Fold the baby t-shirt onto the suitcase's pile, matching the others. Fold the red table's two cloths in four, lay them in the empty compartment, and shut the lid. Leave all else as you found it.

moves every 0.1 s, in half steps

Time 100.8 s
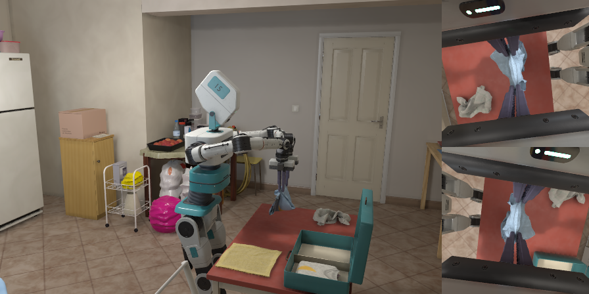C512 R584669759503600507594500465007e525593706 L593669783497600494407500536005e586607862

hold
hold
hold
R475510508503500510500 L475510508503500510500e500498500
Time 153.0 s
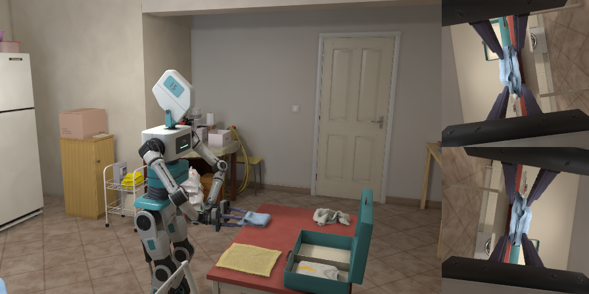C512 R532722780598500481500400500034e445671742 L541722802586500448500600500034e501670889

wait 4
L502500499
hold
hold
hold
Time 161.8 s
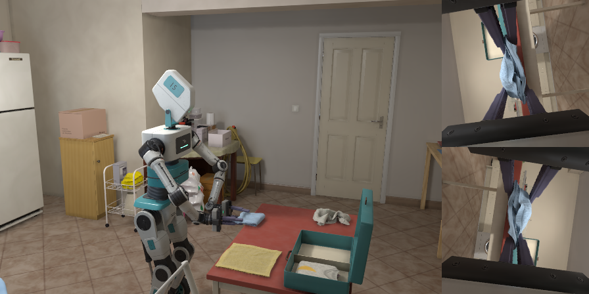C512 R533721778598500481500400500009e445670740 L544721802586499449500600500033e501670888

L497504502
L497500502500500500490
L497498502500500500490
L497496502500500500494
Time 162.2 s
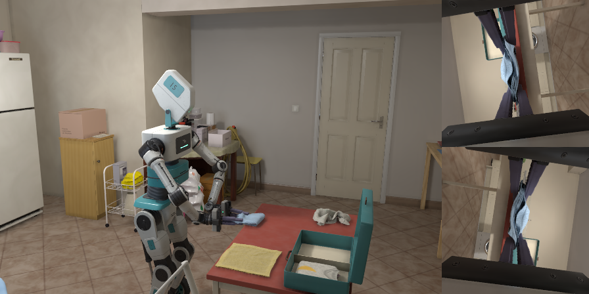C512 R533721778598500481500400500009e445670740 L543722802586499449500600499013e500670888

L498496501500500500494
hold
hold
hold
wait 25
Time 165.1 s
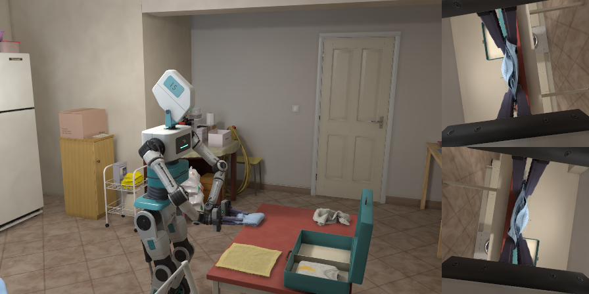C512 R533721778598500481500400500009e445670740 L543721802586499449500600499008e501670889

R500488500502500508500 L500486500502500508500
R502476499505500516500e508468467 L500474500507500515500e529468520
R502470499506500517500e509464464 L500470500508500516500
R502472499506500517500e505468466 L501472502507500519500
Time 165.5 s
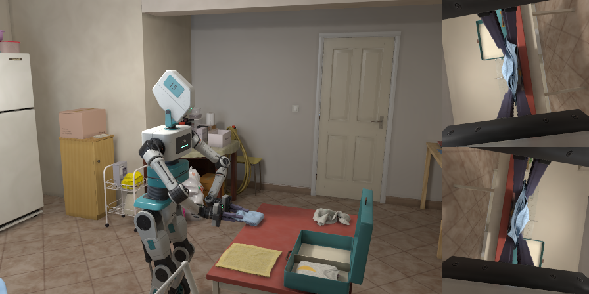C512 R533716778598512481511401496009e446665734 L543716802585511449489599504008e505664892

R503472498508500521500e504464465 L503470501509500523500
R503470498510500524500e504458465 L503470498508500525500
R503470498510500529500e505454466 L503470498509500527500
R502470499510500529500e506452468 L503468498510500529500
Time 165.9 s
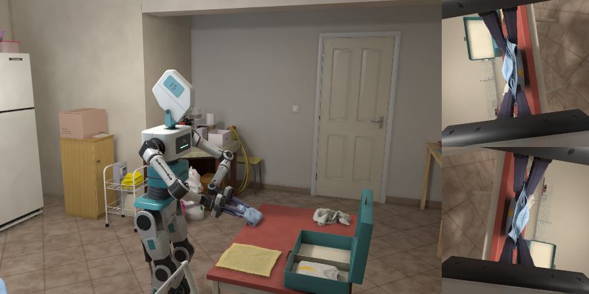C512 R534709777593532483530405489009e447656727 L543709802581532451470595511008e511655898

R502470499510500529500 L504468500510500529500
R502468499510500529500 L503470501510500529500
R502468499510500529500 L502470499512500528500
R502470499510500529500 L500470500512498528500
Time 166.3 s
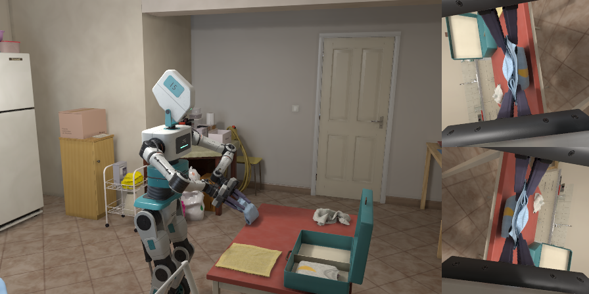C512 R534702777584552487550415482009e448645721 L544702802572552454451585519008e516644901

R500470500512500528500 L498470501510500529500
R497472499512500530500 L498470501510500529500
R497472502512500530500 L498470501510500529500
R495470503510502529500 L497472502510500529500
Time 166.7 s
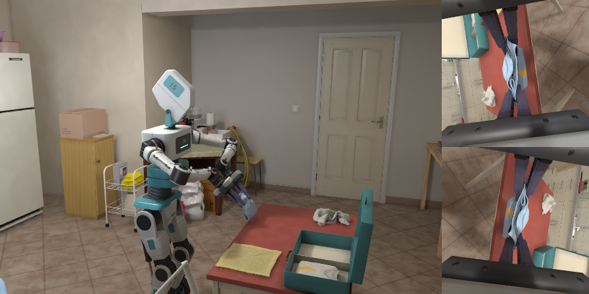C512 R534696778571570492567430475009e450635718 L543695802559570459434571525008e519634901

R494470501510502529500e511452495 L495472503510500529500
R494470501510500529500e513448499 L494470501512500530500
R496470500510500529500e512456500 L494468501512498530500e507452489
R495470503512500530500 L494468501510498529500e506456487
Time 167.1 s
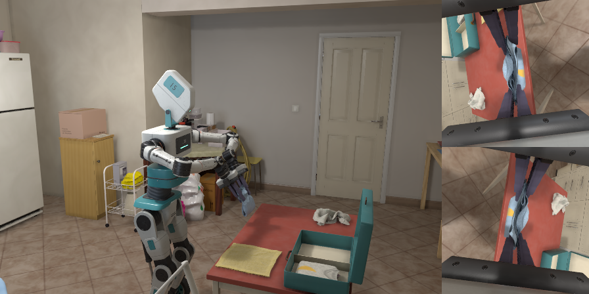C512 R533688778555584498580447470009e453625718 L542688802542584466420552530008e521624900

R494468501512500530500 L495468503510500529500
R492468502510500529500 L493468504510500529500
R485464507512502530500 L483464506512500530500
R475460508513502532500 L475460508513500532500
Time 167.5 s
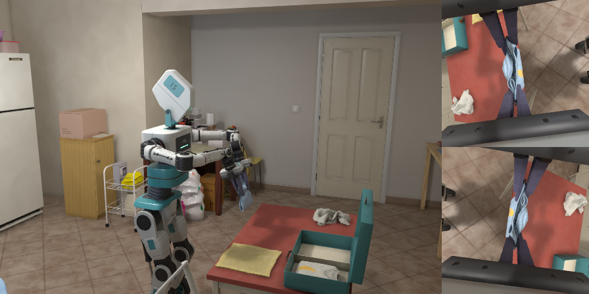C512 R530681779534594506589470466009e456618720 L540681803522594473411530534008e522617897

R470456512513500532500 L471456510513500532500
R470456512513500532500 L471456510513500532500
R471456510511500533500 L471456510513500532500
R474458511510500529500 L473458509510500529500
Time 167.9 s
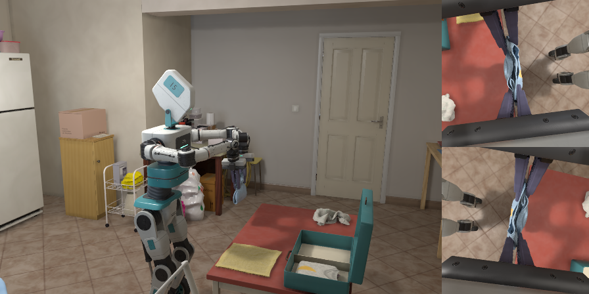C512 R524671781511598515593495465009e459614723 L533671806499598482407505535008e522612892

R484474508506500517500 L483474506506500517500
R494492501
R500500500501500502500 L498500501
hold
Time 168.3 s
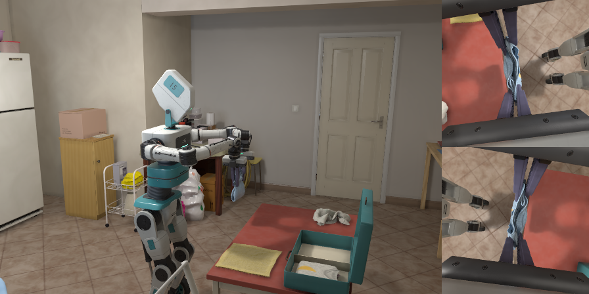C512 R523668782506598517594500465009e460612724 L532668806494598484407500536008e522611891

R500502500
hold
hold
L501500502501500502500
hold
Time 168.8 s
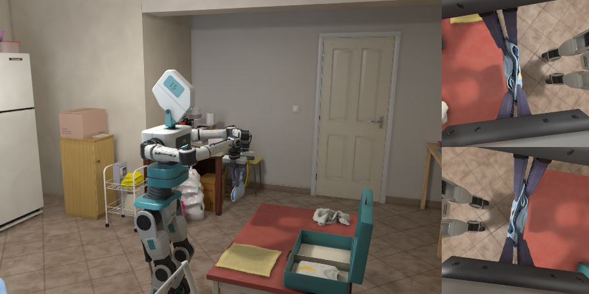C512 R523668782506598517594500465009e460613724 L532668806494598484406500535008e522611891

hold
hold
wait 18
B501500497
B503500492
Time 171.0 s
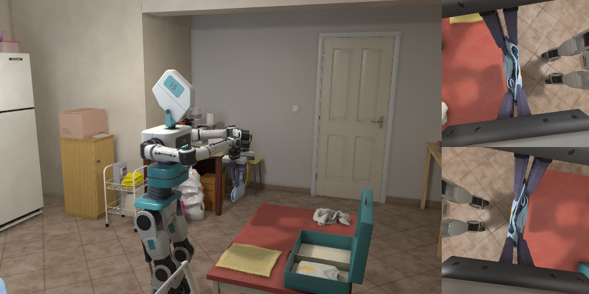C512 R523668781506598517593500464009e460613724 L532668806493598484407500536008e522611890

B504500485
B505500478
R499500498 L499500498 B507500472
B509500466
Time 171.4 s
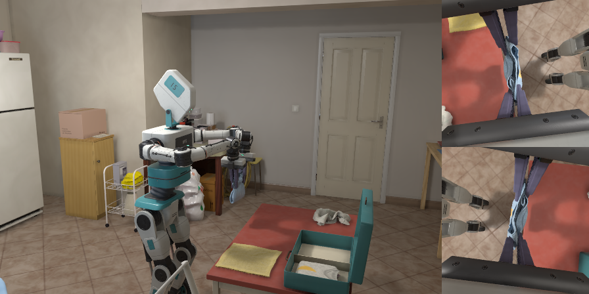C512 R521668772508598516590500457009e455613721 L532668796492598484410500543008e528611882

L501500497 B511499460
R499500498 B512499453
L499500498 B513499448
B514500443
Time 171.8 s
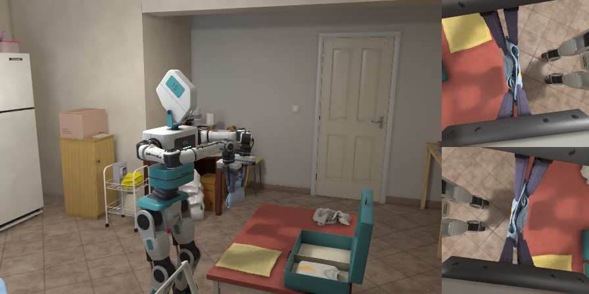C512 R516668756509598515584500446009e442613713 L530668778490598486416499554008e537611863

L500500500 B515499439
B517499434
L499500498 B518499430
R499500498 L499500498 B519499426
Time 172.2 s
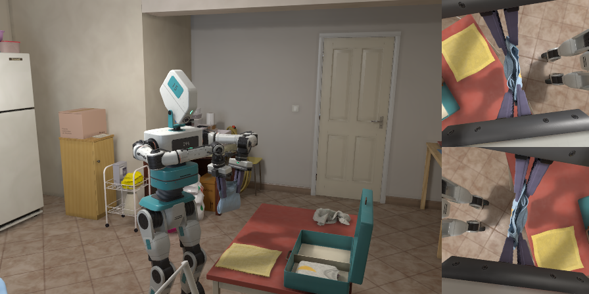C512 R504668734512598513572500430009e424613706 L522668753487598488428499570008e547611834

B519499424
L500500500499502498500 B520498422
L500500500 B520498420
B521498418
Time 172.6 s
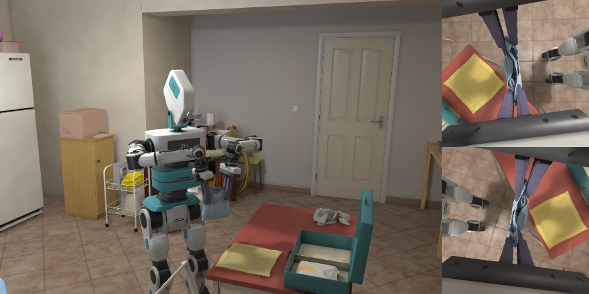C512 R481668708515598509550500414009e400613703 L504669721485599492451500587008e550611797

B521499417
B521499417
B521498418
B520498418
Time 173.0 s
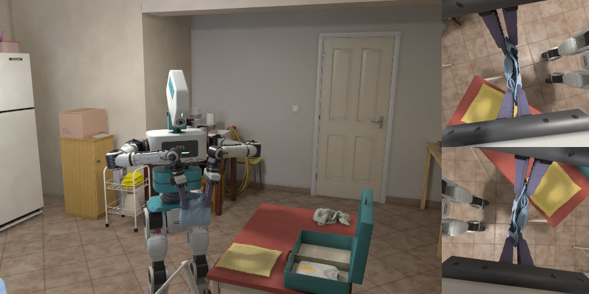C512 R458668692517598506530500405009e374613706 L483669700484599495471500596008e543611759

B520498420
R498500501 B520499422
B519499424
B518499427
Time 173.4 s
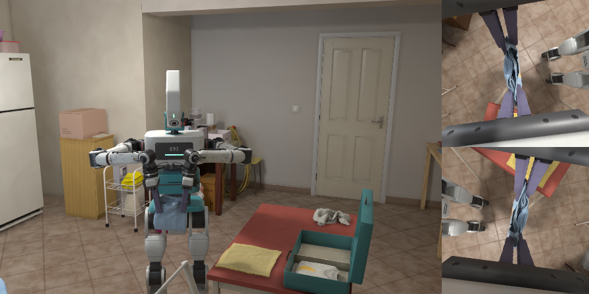C512 R426669681518598501503500400009e351613716 L452669681483599500498500600008e528611726

B518499431
B517499435
R502500499 B515499439
B514499444
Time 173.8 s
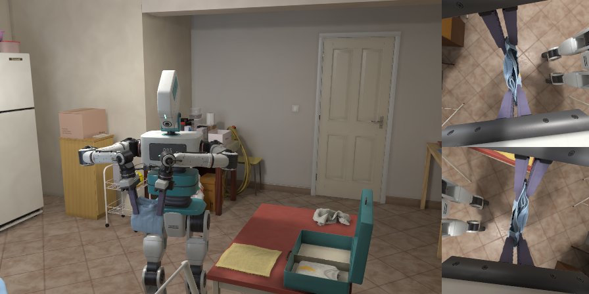C512 R401669678518598497483500401009e335613727 L427669673483599503518500598008e510611701

B513499449
B512500454
B510500460
B508500467
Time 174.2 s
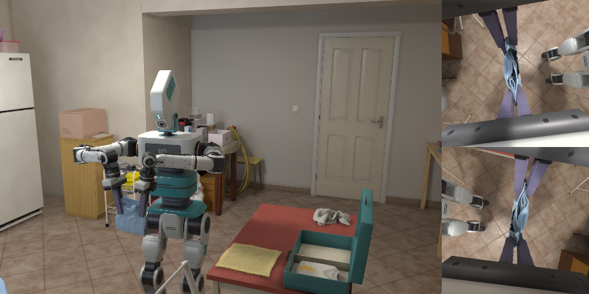C512 R386669678517598495471500404009e324613737 L411669671484599505530500595008e494611686

R503500501 L503498501 B507500473
B505500479
R502500499 B503500486
B502500493
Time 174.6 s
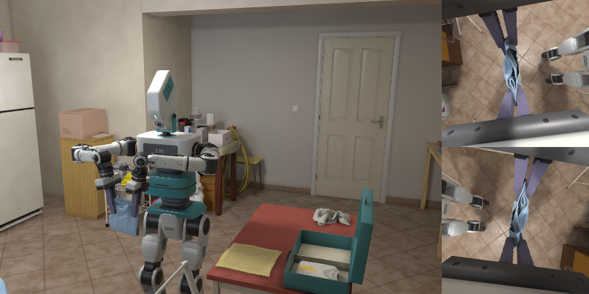C512 R378669680517598494465500406009e321613742 L402668670484599506536500593008e486611680

B504500498
B513500500
B526500500
L500504496 B539500500
